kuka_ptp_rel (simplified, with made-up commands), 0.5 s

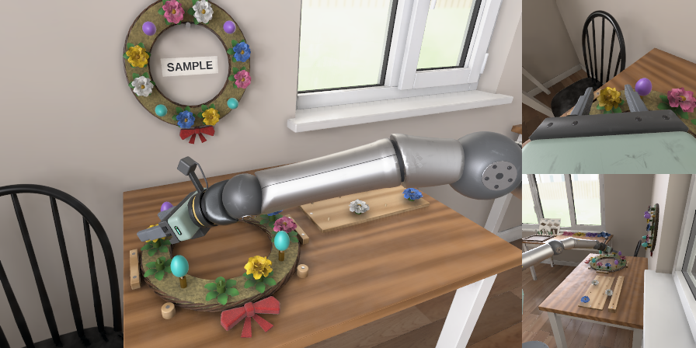R joints -18 73 8 35 -57 16 -127, 920 278 75, 87 14 -47, 17 -99 2, 57. Torso joints 409. Base. Camera 483 645 454, 42 -79 -45, -88 -47 0

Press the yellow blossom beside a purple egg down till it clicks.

PTP_REL {A1 0.08, A2 -1.33, A3 0.22, A4 1.12, A5 0.12, A6 0.28, A7 -0.21}
